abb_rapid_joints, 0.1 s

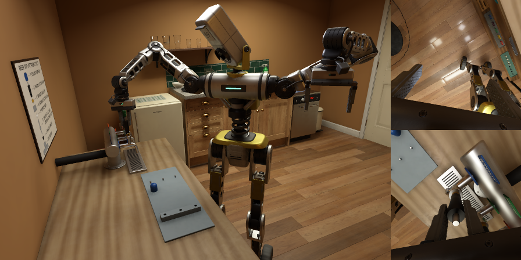R joints 15 129 -41 109 -57 61 152, 273 -517 270, 0 0 -100, 34 -94 0, 26. L joints 1 118 19 108 123 -98 26, 331 374 423, 0 0 -100, 0 -100 0, 110. Torso joints 480. Base. Camera 1198 307 641, -85 -40 -34, -41 91 -5
T_ROB_R: MoveAbsJ [15.1,128.5,-41.0,109.1,-57.4,61.1,151.7], vmax, fine, tool0;
T_ROB_R: g_MoveTo 26.2;
T_ROB_L: MoveAbsJ [0.7,118.4,19.3,108.4,123.5,-97.8,25.6], vmax, fine, tool0;
T_ROB_L: g_MoveTo 110.0;
Set_torso [480.5];
Set_base [0.0,0.0,0.0];

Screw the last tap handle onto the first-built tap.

T_ROB_R: g_MoveTo 36.2;
